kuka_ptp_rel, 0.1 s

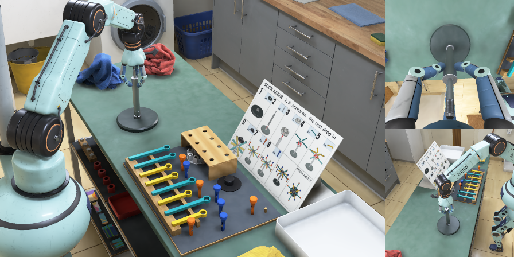R joints -43 44 72 -3 61 167, 445 420 181, -1 1 -100, -54 -84 0, 21, tips 0 -18 147, 16 9 147, -16 9 146. Torso joints 315. Base. Camera -156 -1247 1158, 38 74 -56, 89 -46 0

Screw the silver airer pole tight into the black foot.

PTP_REL {A1 0.00, A2 -0.01, A3 0.00, A4 -0.02, A5 0.00, A6 -1.35}
GRIP(22.5)
SET_thumb({thumb_x 0.0, thumb_y -3.2, thumb_z 0.7})
SET_index({index_x 3.1, index_y 1.6, index_z 0.6})
SET_middle({middle_x -2.7, middle_y 2.1, middle_z 0.6})
